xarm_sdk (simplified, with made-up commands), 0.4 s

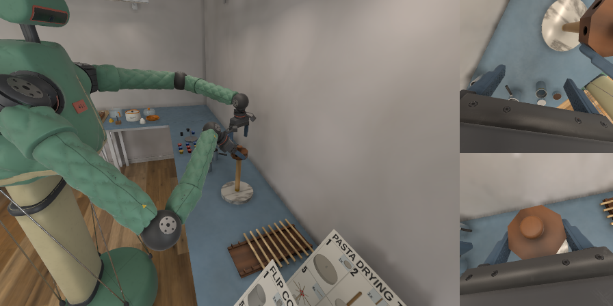R 819 -17 273, 72 8 -69, 11 -99 0, 84. L 851 119 303, 0 0 -100, -87 -49 0, 107. Base. Camera 534 -930 789, 22 85 -48, 97 -23 3
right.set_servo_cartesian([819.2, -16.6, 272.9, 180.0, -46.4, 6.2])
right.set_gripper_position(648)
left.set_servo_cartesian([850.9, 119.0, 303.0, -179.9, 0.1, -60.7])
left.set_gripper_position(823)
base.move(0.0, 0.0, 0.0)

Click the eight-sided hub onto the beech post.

right.set_servo_cartesian([818.6, -16.3, 277.1, 179.9, -45.7, 6.3])
right.set_gripper_position(570)
left.set_servo_cartesian([850.2, 119.1, 303.9, -179.9, 0.1, -60.7])
